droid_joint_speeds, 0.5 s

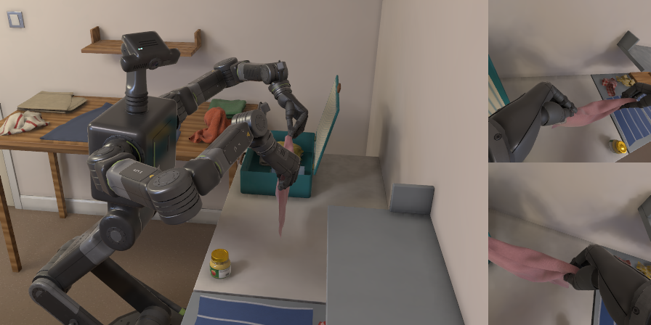R joints 108 41 -83 113 83 -74 83, 464 -56 273, -15 38 -91, 99 1 -16, 0, tips 15 45 124, 22 53 126, 3 47 124, -13 47 122, -28 49 110. L joints 117 68 -93 115 107 -55 74, 452 159 321, -14 -75 -65, -96 -5 26, 0, tips 12 -50 123, 22 -51 126, 4 -53 128, -12 -47 122, -27 -49 109. Torso joints 243. Base. Camera 644 -1337 951, -20 88 -44, 98 22 0

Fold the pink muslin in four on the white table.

[0.00, 0.00, 0.00, 0.00, 0.00, 0.00, 0.00, 1.00, 0.000, 0.000, 0.000, 0.000, 0.000, 0.000, 0.000, 0.000, 0.000, 0.000, 0.000, 0.000, 0.000, 0.000, 0.000, 0.00, 0.00, 0.00, 0.00, 0.00, 0.00, 0.00, 1.00, 0.000, 0.000, 0.000, 0.000, 0.000, 0.000, 0.000, 0.000, 0.000, 0.000, 0.000, 0.000, 0.000, 0.000, 0.000, 0.000, 0.000, 0.000, 0.000]
